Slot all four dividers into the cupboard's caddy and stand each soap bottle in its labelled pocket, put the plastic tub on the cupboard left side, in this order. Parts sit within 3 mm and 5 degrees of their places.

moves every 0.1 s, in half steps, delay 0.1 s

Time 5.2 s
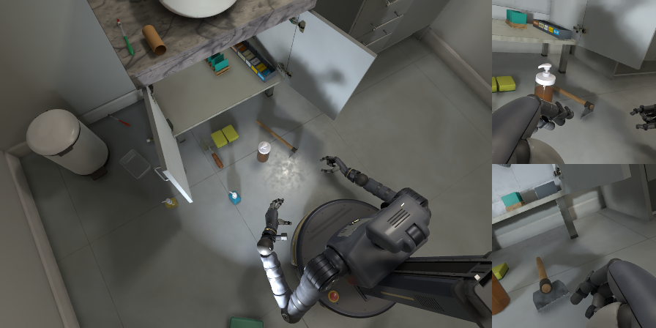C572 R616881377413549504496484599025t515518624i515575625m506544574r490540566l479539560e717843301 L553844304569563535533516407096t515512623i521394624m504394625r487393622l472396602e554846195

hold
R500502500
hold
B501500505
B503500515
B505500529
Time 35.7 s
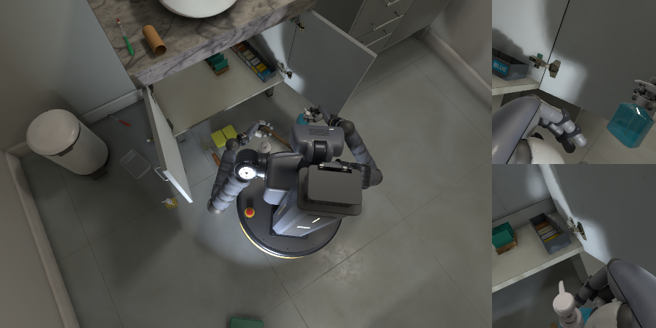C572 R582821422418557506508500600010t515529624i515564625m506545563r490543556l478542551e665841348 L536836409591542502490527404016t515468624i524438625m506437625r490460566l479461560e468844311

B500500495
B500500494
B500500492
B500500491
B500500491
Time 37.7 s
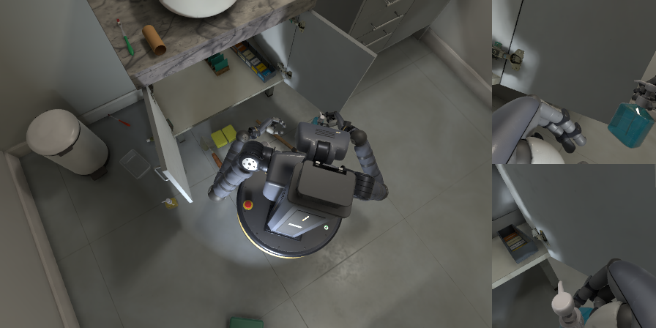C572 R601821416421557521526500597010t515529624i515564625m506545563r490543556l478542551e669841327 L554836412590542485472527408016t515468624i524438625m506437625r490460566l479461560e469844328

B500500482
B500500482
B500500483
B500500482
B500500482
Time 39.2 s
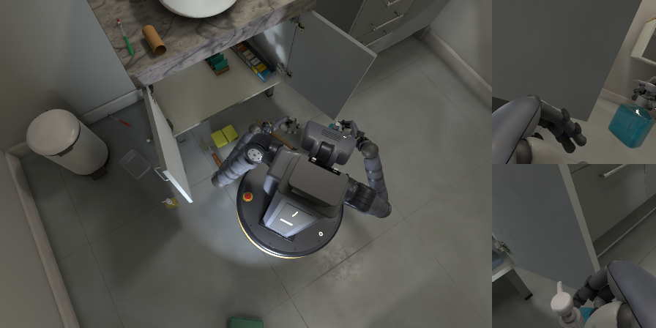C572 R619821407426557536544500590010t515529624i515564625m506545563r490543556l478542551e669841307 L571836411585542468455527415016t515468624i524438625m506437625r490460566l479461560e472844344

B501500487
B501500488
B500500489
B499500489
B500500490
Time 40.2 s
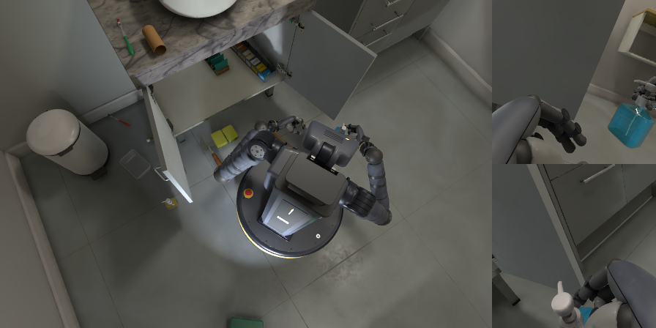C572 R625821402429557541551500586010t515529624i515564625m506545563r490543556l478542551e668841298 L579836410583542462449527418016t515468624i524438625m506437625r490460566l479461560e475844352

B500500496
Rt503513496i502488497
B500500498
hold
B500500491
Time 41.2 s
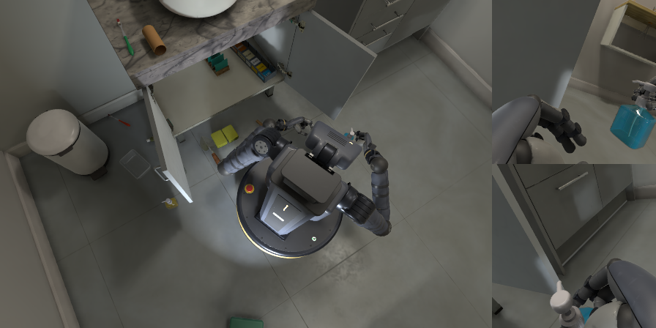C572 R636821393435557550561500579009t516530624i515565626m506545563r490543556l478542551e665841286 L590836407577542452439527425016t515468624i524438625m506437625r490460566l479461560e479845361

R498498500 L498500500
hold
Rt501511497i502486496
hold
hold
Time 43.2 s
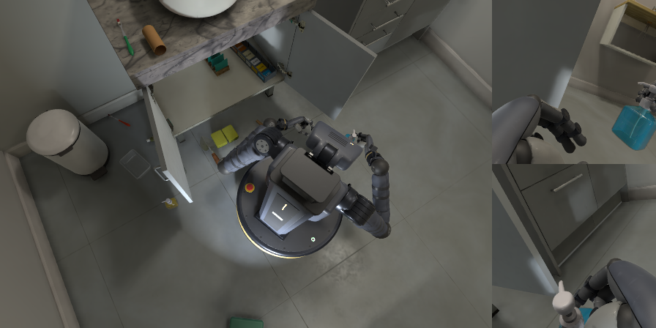C572 R636821392436557551562500579009t515530624i515564626m506545563r490543556l478542551e664841283 L587835410579541455442526423016t515468624i524438625m506437625r490460566l479461560e478843361

L424490557494474502500
L417490563494472501500
L415490563494470501500
L413488564494468502500
L413488566494468502500
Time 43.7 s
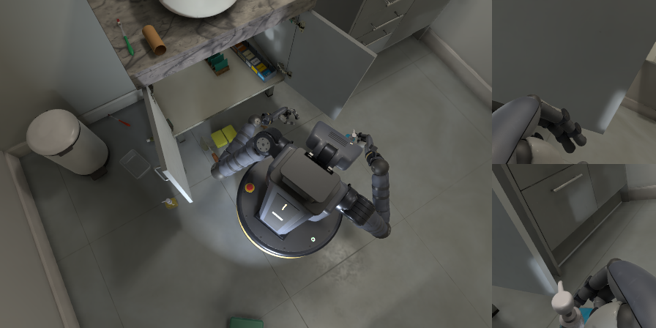C572 R636821392436557551562500579009t515530624i515564626m506545563r490543556l478542551e664841283 L567833425587541473462521410016t515468624i524438625m506437625r490460566l479461560e472836353

L413490566494468502500
L415492565494470502500
L415492565494470504500
L415492567494470504500
L417492567494470502500
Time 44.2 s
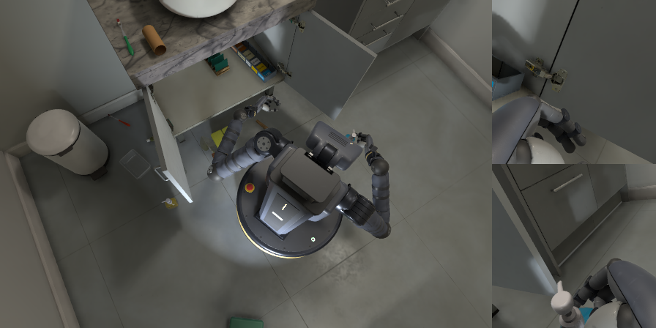C572 R636821392436557551562500579009t515530624i515564626m506545563r490543556l478542551e664841283 L541830446590544499491515401016t515468624i524438625m506437625r490460566l479461560e468831350

L417492567494470502500
L417490567494472504500
L417486565494472504500
L417484565496472504500
L417484565496474504500
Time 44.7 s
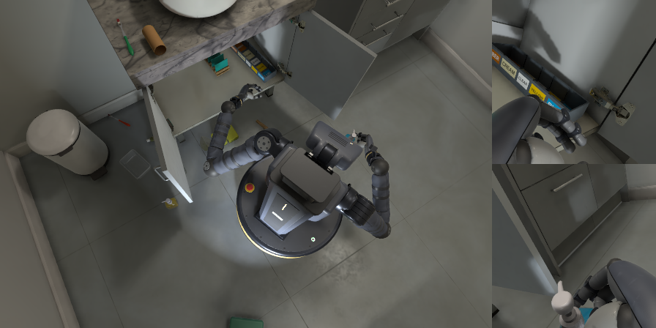C572 R636821392436557551562500579009t515530624i515564626m506545563r490543556l478542551e664841283 L518827465586547520517510402016t515468624i524438625m506437625r490460566l479461560e463827356

L417484565494474504500
L417482565494474504500
L417482565494476504500
L417482565496476504500
L417482565496476504500e484474544
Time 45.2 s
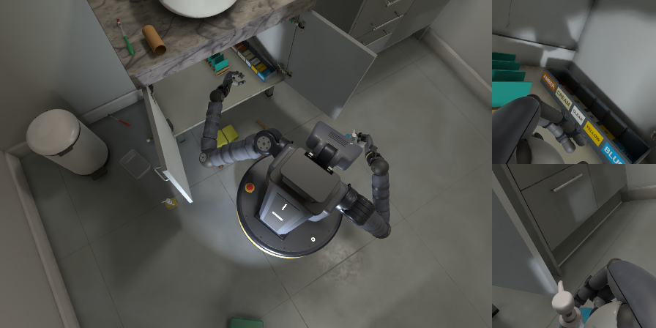C572 R636821392436557551562500579009t515530624i515564626m506545563r490543556l478542551e664841283 L495822484578551536539506408016t515468624i524438625m506437625r490460566l479461560e459822367

L417484565494478504500e484470546
L417486565494480504500e486472551
L417488565496480504500e490474553
L421492563496482504500e494474553
L427496558496484504500e496474550
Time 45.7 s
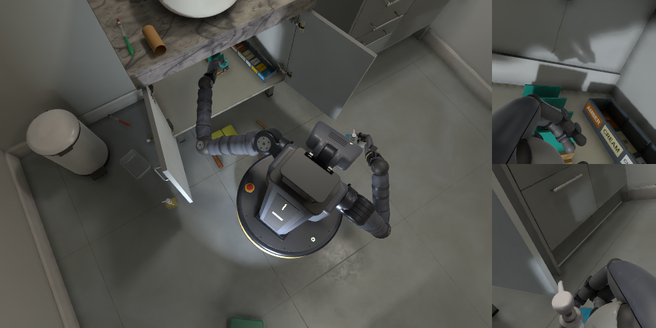C572 R636821392436557551562500579009t515530624i515564626m506545563r490543556l478542551e664841283 L472819502568556547555504417016t515468624i524438625m506437625r490460566l479461560e455814381

L446506545496488502500
L466512527
L485510511
hold
hold
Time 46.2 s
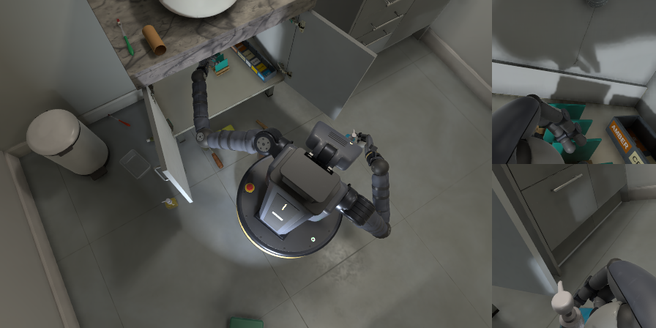C572 R636821392436557551562500579009t515530624i515564626m506545563r490543556l478542551e664841283 L463821509565557550559503420016t515468624i524438625m506437625r490460566l479461560e456812387

Rt500511497
L500502500
L504506502
L510514505
L515520507
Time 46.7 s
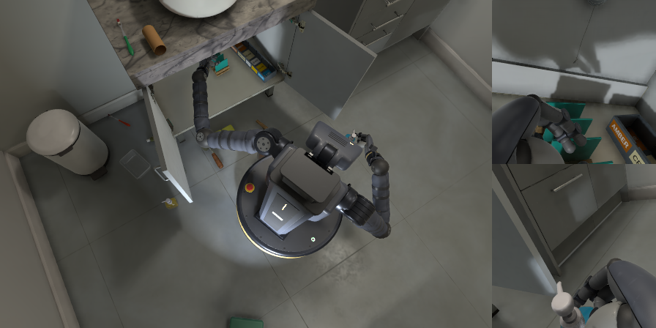C572 R636821392436557551562500579009t514529624i515564626m506545563r490543556l478542551e664841283 L464822509565557550559503420016t515468624i524438625m506437625r490460566l479461560e456812387

L515524507
L513524507
L511524507
Rt503511497 L507522507
L504522506
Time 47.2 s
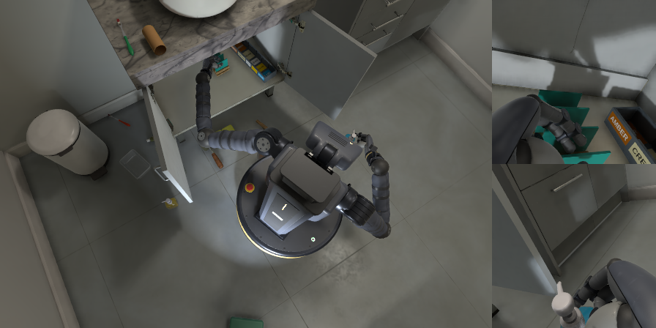C572 R636821392436557551562500579010t514529624i515564626m506545563r490543556l478542551e664841283 L468829512565557550559503420016t515468624i524438625m506437625r490460566l479461560e457815388

L502516502
L500508500
L498504500500498500500
Lm500500501
L500500500t500495500i500505500m500504500
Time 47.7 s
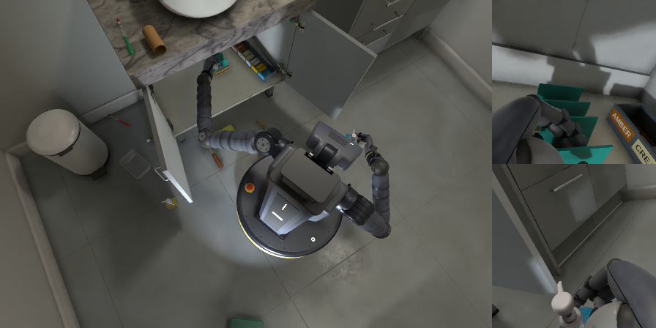C572 R636821392436557551562500579010t515529624i515564626m506545563r490543556l478542551e664841283 L468831512564557551560503420016t515468624i524438625m506438625r490460566l479461560e458815388

Lm500505500
Li500505500m500505500
Lt500496500i500505500m500505500
Lt500496500i500505500m500505500
Lt500496500i500506500m500505500
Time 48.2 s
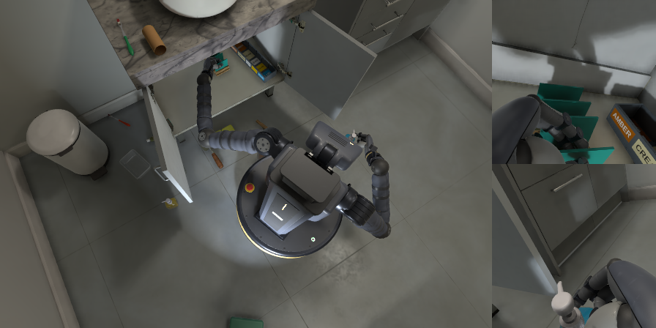C572 R636821392436557551562500579010t515529624i515564626m506545563r490543556l478542551e664841283 L468831512565557551560503420002t515462625i524445626m507445626r490460566l479461560e458815388

Lt500497499i499502499m500502499
Lt501489496i498504498m499504497r500500498l500500498
Lt502482493i498506497m499507496r500500497
Lt502482493i498508497m499508496r500500497l501500497
Lt502482493i498509496m499509495r500500497
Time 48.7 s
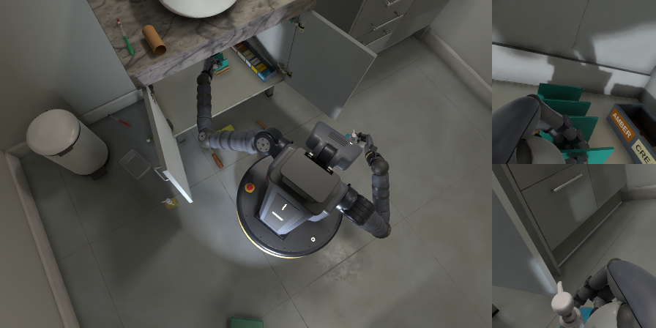C572 R636821392436557551562500579010t515529624i515564626m506545563r490543556l478542551e664841283 L468831512565557551560503420000t515460624i524447626m506446625r490460563l479461557e458815388

Lt502483493r500500497l501499498
Lr500500497l501499498
Lm500509496r500500497l500500498
Ll500500498
L500490500r500499497l500500498
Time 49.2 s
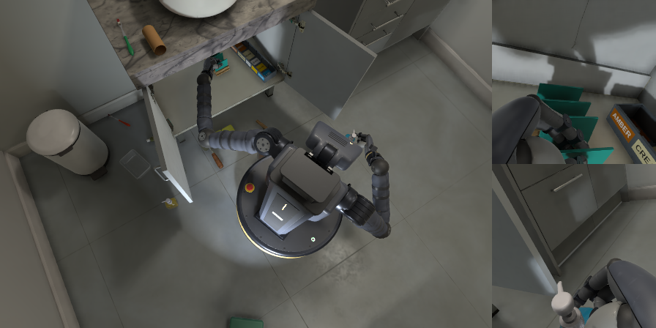C572 R636821392436557551562500579010t515529624i515564626m506545563r490543556l478542551e664841283 L468831512565557551560503420000t515460624i524447625m506446625r490460559l479460554e458815388

L500472500e492484501
L502456500l500499498
L506448496
L511462489r499499499
L523490482
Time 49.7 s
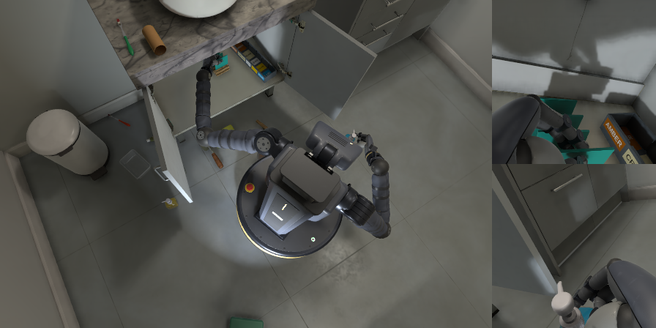C572 R636821392436557551562500579010t515529624i515564626m506545563r490543556l478542551e664841283 L469821511564557551560503420000t515460624i524447625m507446625r490459557l478459551e456812388

L532518479500496500500
L539532481500492500500r500498499l500499500
L542526496500490498500
L544506518500486498500
L546480542498480500500
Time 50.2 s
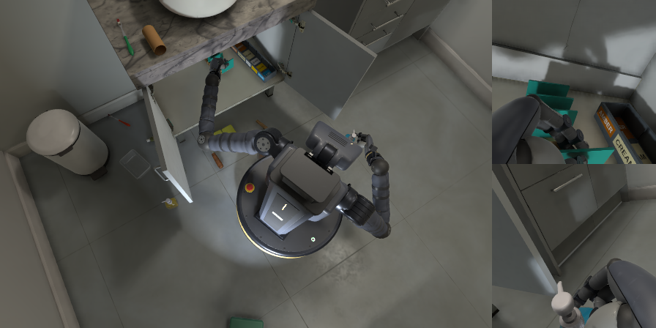C572 R636821392436557551562500579010t515529624i515564626m506545563r490543556l478542551e664841283 L478826509561557555565502424000t515461624i524447625m507446625r490457556l478458551e457816384

L543458563498472500500
L540448575500470498500e526478590
L541450581500474498500e522456594
L543460587e520438593
L546476590500502498500e519424587
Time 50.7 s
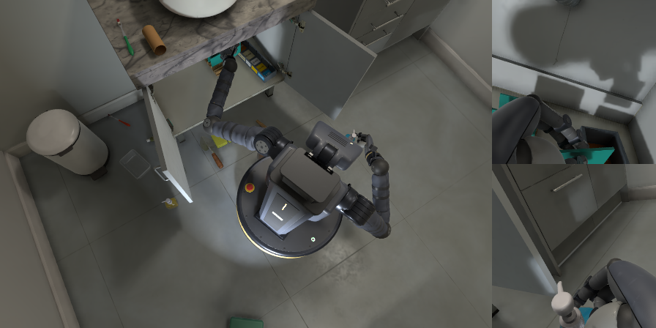C572 R636821392436557551562500578010t515529624i515564626m506545563r490543556l478542551e664841283 L490815528548557566581501441000t515460624i524447625m507446625r490457556l478458551e463813404

L543494583500514498500e518420571
L534510565500524500500
L520518548500526500500e515448537
L511522531500520498500e518486525
L507520517500514498500e515504515
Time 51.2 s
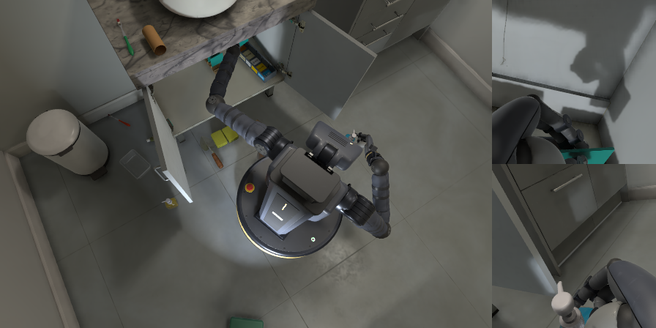C572 R636821392436557551562500578010t515529624i515564626m506545563r490543556l478542551e664841283 L499816546558557558570501429000t515460624i524447625m507446625r490457556l478458551e468794422

L507514507e508506505
Le502502502
hold
hold
hold
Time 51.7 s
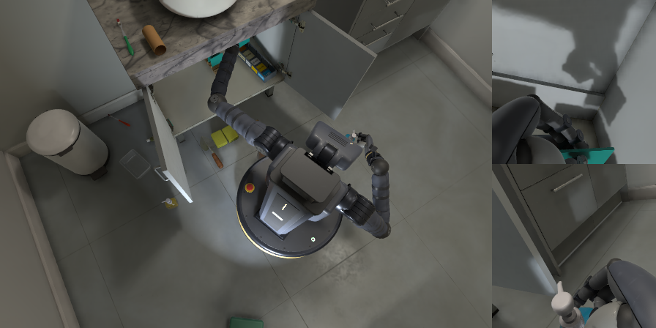C572 R636821392436557551562500579010t515529624i515564626m506545563r490543556l478542551e664841283 L500818547561557555567500426000t515460624i524447625m507446625r490457556l478458551e470794424

hold
L502498500
hold
hold
hold
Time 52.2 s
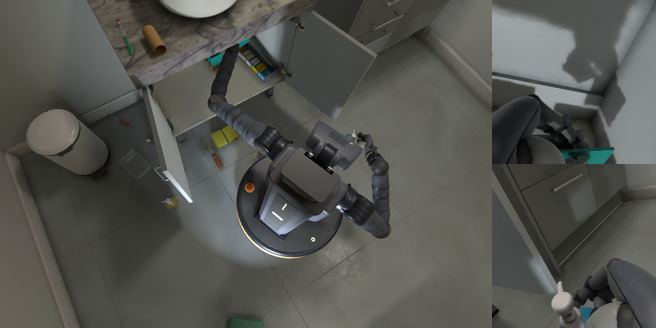C572 R636821392436557551562500579010t515529624i515564626m506545563r490543556l478542551e664841283 L500818547561557555567500426000t515460624i524447625m507446625r490457556l478458551e470794424

L498502498500498502500
L498504498
L500506498500498502500
L500506498500498502500
L500506498500498502500
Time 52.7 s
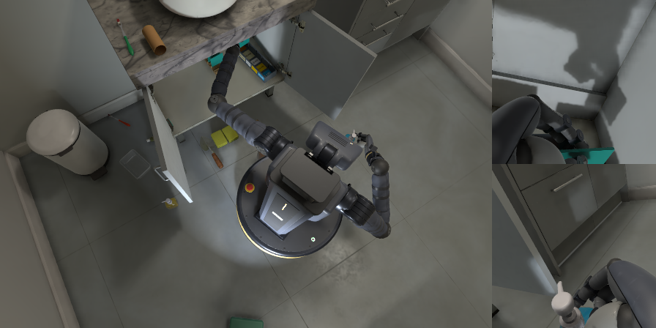C572 R636821392436557551562500579010t515529624i515564626m506545563r490543556l478542551e664841283 L500819547559558556568501427000t515460624i524447625m507446625r490457556l478458551e470795424

L500506500
L500508500
L500508500
L500508500i498508497m499510495
L500508500
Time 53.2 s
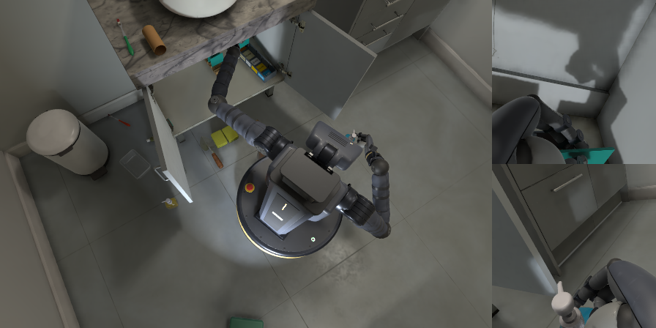C572 R636821392436557551562500579010t515529624i515564626m506545563r490543556l478542551e664841283 L500821547559558556569502427000t515460624i524447625m507446625r490457556l478458551e470796423

hold
hold
L500518498
L500532498
L500542500
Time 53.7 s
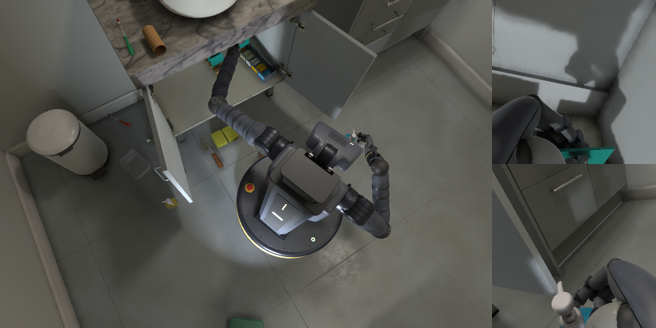C572 R636821392436557551562500579010t515529624i515564626m506545563r490543556l478542551e664841283 L500823547559557557568502427000t516460624i524447625m507446625r490457556l478458551e471798423

L500548500
L500550498
L502548498
L502542500t498484494
Rt503511497 L504538500
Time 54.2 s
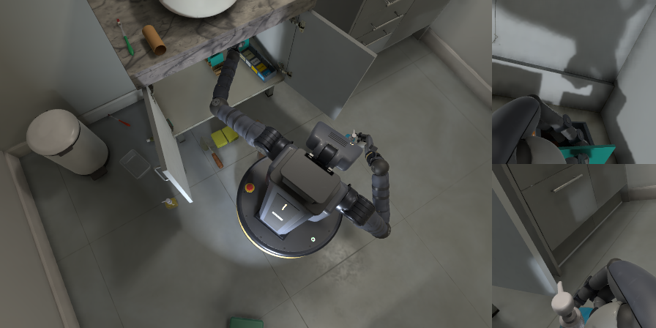C572 R636821392436557551562500579010t515529624i515564626m506545563r490543556l478542551e664841283 L500829547559557557569502427000t517460624i524446626m507446625r490457556l478458551e472802423

hold
hold
L502510500
L502504500
hold
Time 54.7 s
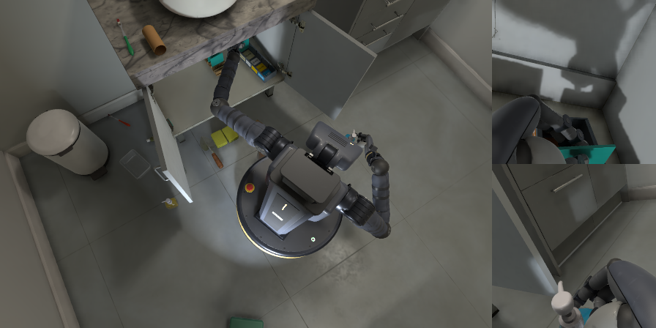C572 R636821392436557551562500579010t516529624i515564626m506545563r490543556l478542551e664841283 L500831547559558557569502427000t516460624i524446625m507446625r490457556l478458551e472802423

L500504498
hold
hold
hold
Lt498484494i499508497
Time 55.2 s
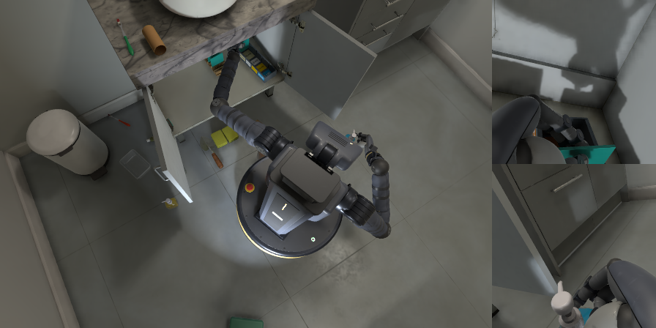C572 R636821392436557551562500578010t516529624i515564626m506545563r490543556l478542551e664841283 L500831547559558557569502427000t516460624i523446625m507446625r490457556l478458551e472802423

L502506500t498481492i498509496m498512493
L502510500t499476489i497512495m498514492
L502516500t500475489
L500524500
L500530498
